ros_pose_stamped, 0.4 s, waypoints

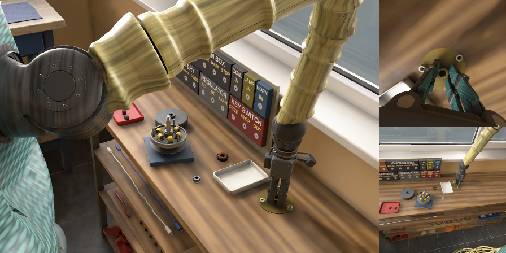R 423 -672 24, -1 1 -100, -94 34 1, 23. Base. Camera -564 -397 898, 84 -2 -55, -1 -100 2
pose: {position: {x: 0.4235, y: -0.6720, z: 0.0235}, orientation: {x: 0.575, y: -0.818, z: -0.004, w: 0.001}}
gripper: {position: 0.0232}
base: {forward: 0.0000, left: 0.0000, turn_left: 0.000}

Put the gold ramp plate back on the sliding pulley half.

pose: {position: {x: 0.4430, y: -0.6466, z: 0.1151}, orientation: {x: 0.574, y: -0.819, z: -0.005, w: 0.000}}
gripper: {position: 0.0000}
